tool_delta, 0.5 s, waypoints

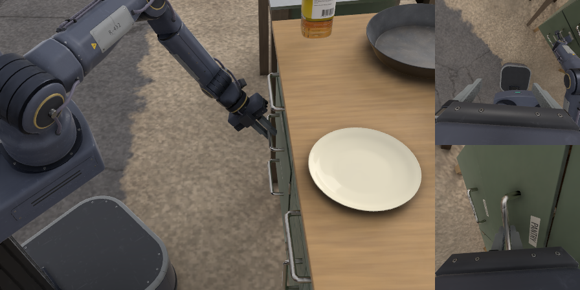R 75 861 841, 64 75 -18, 76 -65 0, 12. L -387 310 1041, 0 100 0, 70 0 -71, 110. Camera 1486, -7 73 68, 100 9 0

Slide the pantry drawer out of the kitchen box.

R490425437501500500489 L499499500500500500500
